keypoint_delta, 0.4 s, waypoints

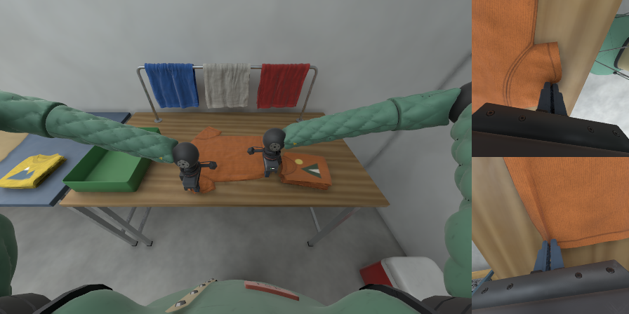R 145 590 452, 0 100 0, -1 0 100, 4. L -168 587 370, 0 100 0, 0 0 -100, 3. Base. Head 0 46. Camera 604, 0 72 69, 100 0 0

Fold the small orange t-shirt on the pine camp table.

R501487503499500505499500496 L500466511501499493501500502 B500500500
